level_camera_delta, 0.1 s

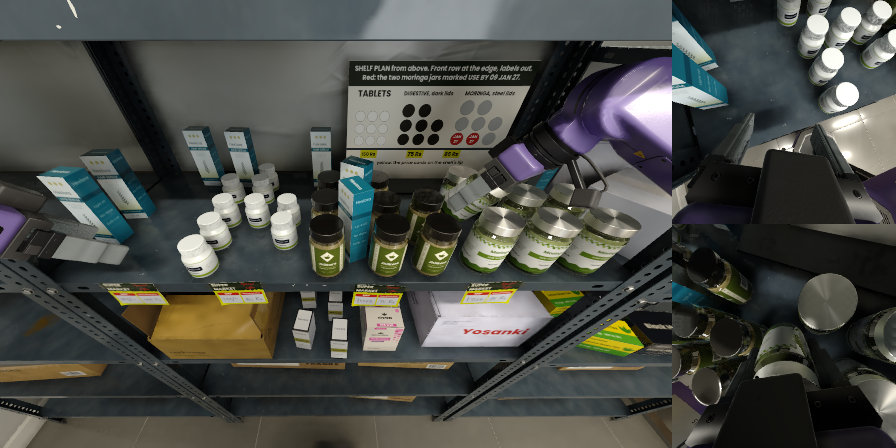R 255 241 364, -39 86 32, 81 16 56, 65. L -365 244 245, 26 83 50, 88 1 -47, 82. Base. Head 0 40. Camera 1552, 0 64 77, 100 0 0

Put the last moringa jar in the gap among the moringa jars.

R505518498484496479494 L528493573507488498500 B500500500
